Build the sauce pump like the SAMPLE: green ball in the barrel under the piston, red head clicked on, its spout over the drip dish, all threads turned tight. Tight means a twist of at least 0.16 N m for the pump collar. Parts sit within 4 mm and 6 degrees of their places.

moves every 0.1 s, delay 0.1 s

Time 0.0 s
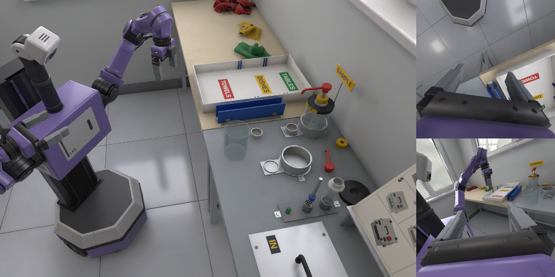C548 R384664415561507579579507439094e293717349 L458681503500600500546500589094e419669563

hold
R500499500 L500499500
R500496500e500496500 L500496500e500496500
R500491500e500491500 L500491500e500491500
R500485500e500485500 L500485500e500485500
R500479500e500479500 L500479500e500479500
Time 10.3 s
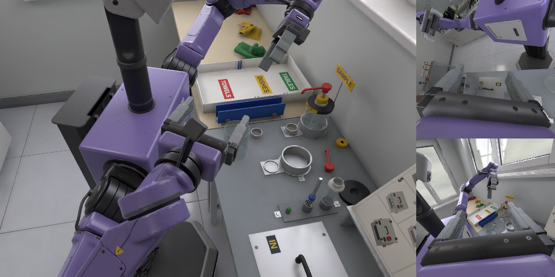C548 R505592348540507592591507460094e433645261 L538607406446547430484576563094e514610503

L528465461469477533500e510525508
L541468467471473534500e509526509
L552476473475470534500e507526509
L562485480478468534500e506527509
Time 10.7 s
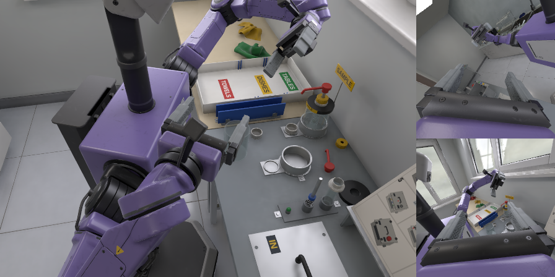C548 R505592348540507592591507460094e433645261 L546596394457503410445578529094e518618505

L570497487483466534500e505526508
L574510492488464534500e503524508
L575524496493464534500e503521506
L572537499498464533500e503518504
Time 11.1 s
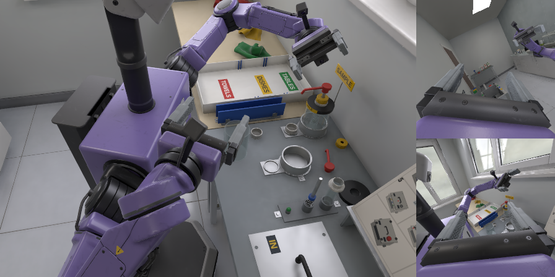C548 R505592348540507592591507460094e433645261 L567595389495476403417555491094e519625508

L567549502503466532500e503516503
L560558505507467531500
L552565509509469530500
L544570514511470529500e503511501
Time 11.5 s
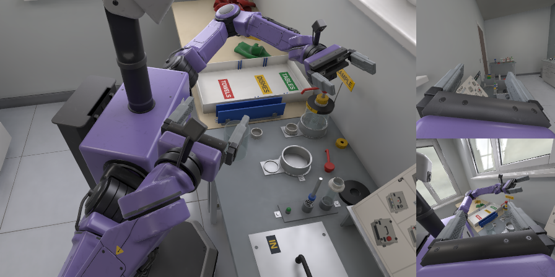C548 R505592348540507592591507460094e433645261 L588610389537484409412525460094e520630508

L535573518513472528500e503509500
L525574521515474527500e503510500
L517574523516477526500e503508499
L509571524515479525500e502507500
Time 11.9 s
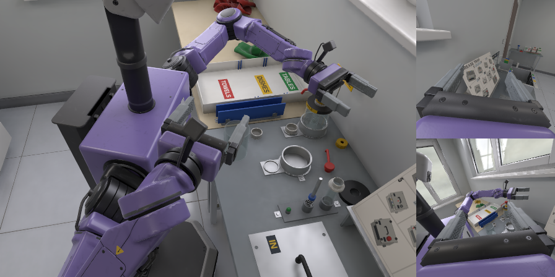C548 R505592348540507592591507460094e433645261 L599632395564511424423507437094e521633509

L502567524515481524500e502506500
L497562524515483522500e502507501
L492556524514486520500e502506499
L490549523513488518500e501507501
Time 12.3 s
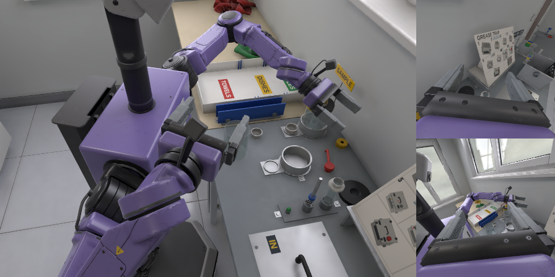C548 R505592348540507592591507460094e433645261 L600653402571539441436500423094e521635509

L488542521511490516500
L488535518510491514500
L489529515508493512500
L491522511507494509500
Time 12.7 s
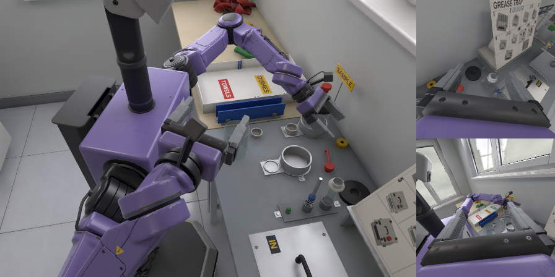C548 R505592348540507592591507460094e433645261 L596666409569557455445499416094e521636509

L493515508505496507500e502503499
L495509505
hold
hold
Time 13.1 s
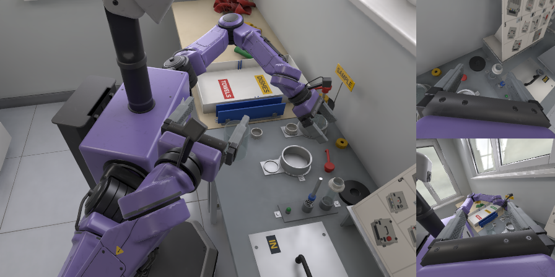C548 R505592348540507592591507460094e433645261 L594671411566564461449500414094e522637509

hold
hold
L496509494500501500460
L491520488500501500460
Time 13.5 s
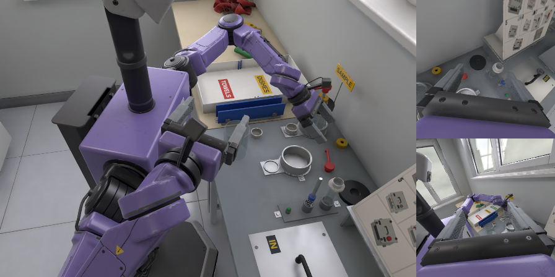C548 R505592348540507592591507460094e433645261 L594672411566564461449500414073e522637509

L485535479501502501465
L480545473501503501500
L477553468501503502500
L475556466501504502500
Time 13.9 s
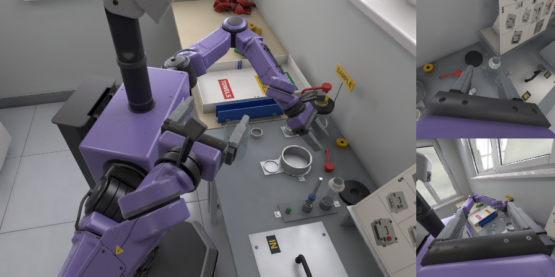C548 R505592348540507592591507460094e433645261 L589684404564565460447500415054e527639505

L474557466501504502500
L474557465501504502500
L474558466501504502500
L474558466501503502500
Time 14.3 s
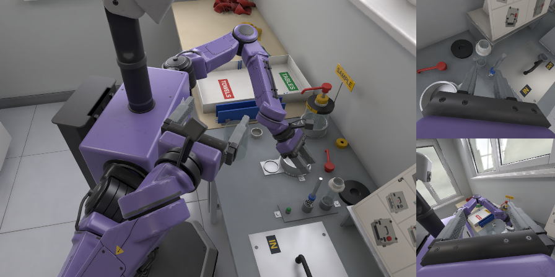C548 R505592348540507592591507460094e433645261 L581702393561567458443500417038e535644496

L474557467501503502500
L475553468501503501500e519530466
L479545473501503501500e514528470
L484535479500503501500e509523477
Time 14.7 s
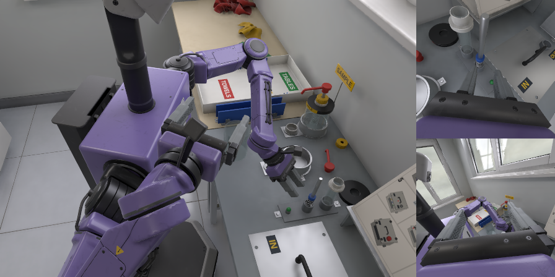C548 R505592348540507592591507460094e433645261 L573719383559569457441500419038e542652485

L490522487
L495512493
hold
hold
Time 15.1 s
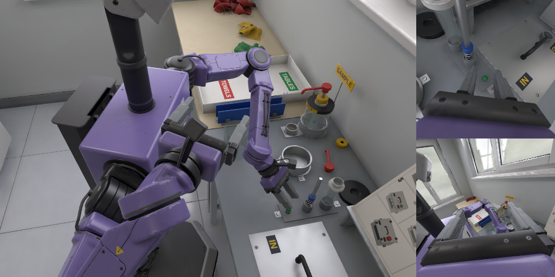C548 R505592348540507592591507460094e433645261 L571725379557569456440500420038e543656482

hold
hold
L500511497
L500521494
L502527493
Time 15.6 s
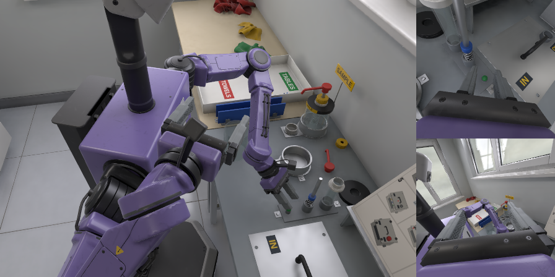C548 R505592348540507592591507460094e433645261 L571727379557569456440500420038e543657480

L503525493
L503517496
hold
hold
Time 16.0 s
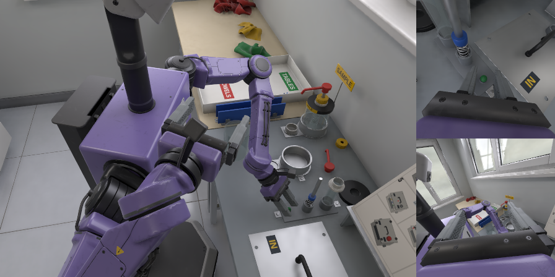C548 R505592348540507592591507460094e433645261 L572734377557569456440500420038e544661477

L500500500500500500488
L500500500
hold
hold
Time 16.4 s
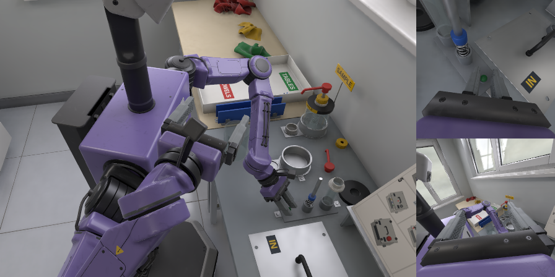C548 R505592348540507592591507460094e433645261 L572734377557569456440500420026e544661477

L500500500500500500485
hold
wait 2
L500487500
L501473500
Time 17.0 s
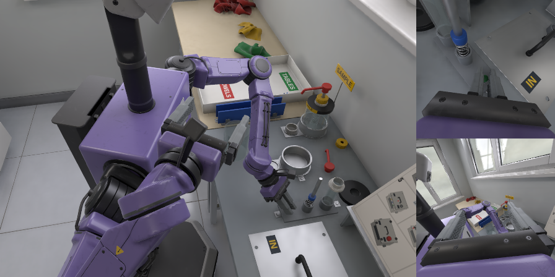C548 R505592348540507592591507460094e433645261 L572734377557569456440500420015e544661477

L502454501
L503442501
L504433501
L505428501
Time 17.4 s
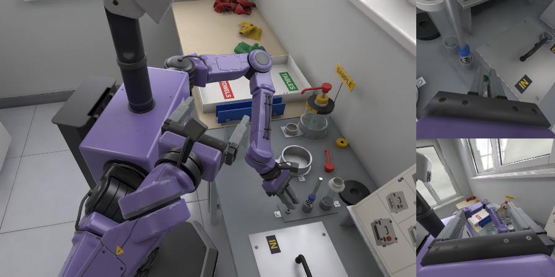C548 R505592348540507592591507460094e433645261 L573720377557569456440500420015e544652480

L505427501
L506426501
L509426501
L514430502e492470510
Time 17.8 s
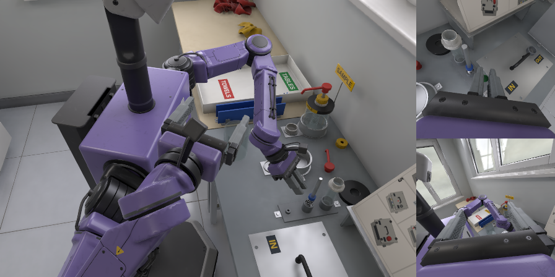C548 R505592348540507592591507460094e433645261 L574697378557569456440500420015e542639484

L529446505e493481509
L545468508e496495506
L558495511
L563516512
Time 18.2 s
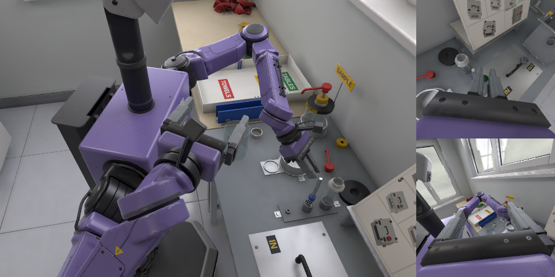C548 R504592348540507592591507460094e433645261 L583681379557570457439500420015e541635486

L559534512
L551543510
L538544508
L525538505
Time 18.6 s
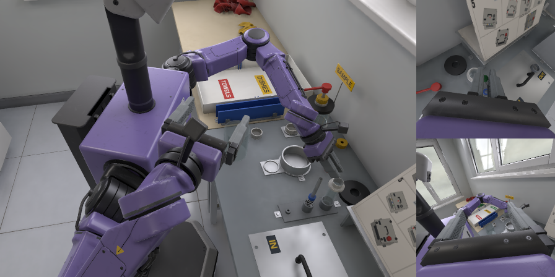C548 R505592348540507592591507460094e433645261 L601691382557570456439499420015e542641484

L514527503
L506516502
hold
hold
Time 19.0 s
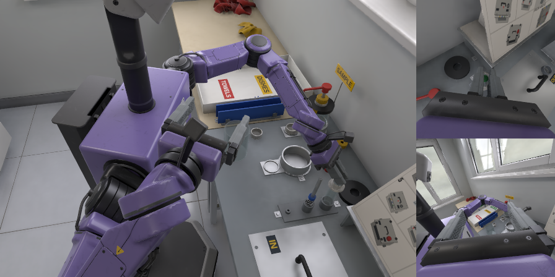C548 R505592348540507592591507460094e433645261 L606699383557569456440500420015e543644483

hold
hold
L500500500500500500512
hold
